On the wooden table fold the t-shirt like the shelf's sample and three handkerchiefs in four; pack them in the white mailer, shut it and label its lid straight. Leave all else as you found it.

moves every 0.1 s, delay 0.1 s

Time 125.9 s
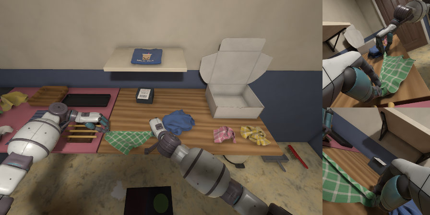C543 R492672385491589544474455585000t520548654i531562655m505561654e595646266 L419672385539592500412538473000t523448653i530429654m506439655e376623271 E500543

hold
R500500498 L500501498
R500500495 L500501495
R499501492 L500501492
R499501490 L501500490
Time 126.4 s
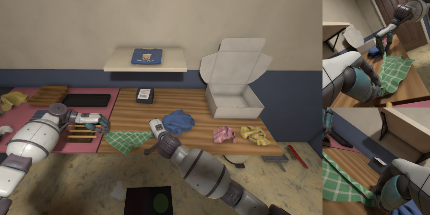C543 R492673383491589544474455585000t520548654i531562655m505561654e595646265 L419673383539592501411538473000t523448653i530429654m506439655e375623269 E500543

R499501489 L501501488
R499500489 L501501489
R499501491 L501501491
R499502493e502500497 L501501494
Re502499500 L500500497
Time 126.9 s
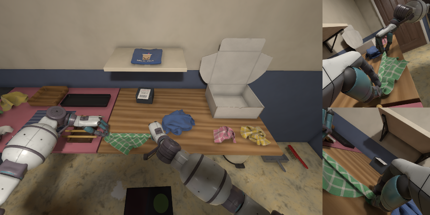C543 R491673378491589544474455585000t520548654i531562655m505561654e596647262 L420673378539592501411538473000t523448653i530429654m506439655e373625264 E500543

hold
hold
hold
R500494497 L500494497
R501487494499500500500 L500488493
R501479490498500500500 L500480489
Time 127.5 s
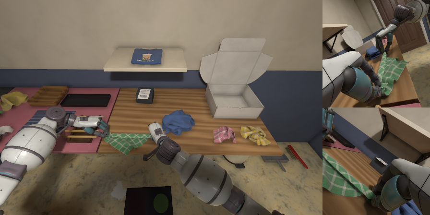C543 R491672377491589544474455585000t520548654i531562655m505561654e597647262 L420672377539592500412538473000t523448653i530429654m506439655e371624262 E500543

R501475487498500500500 L500475486500501500500e485492488
R500473485498500500500 L500472486e483490487
R500472485497500500500 L500472485
R500472485e505495507 L500473485
R501473485498500500500e504494506 L500473484
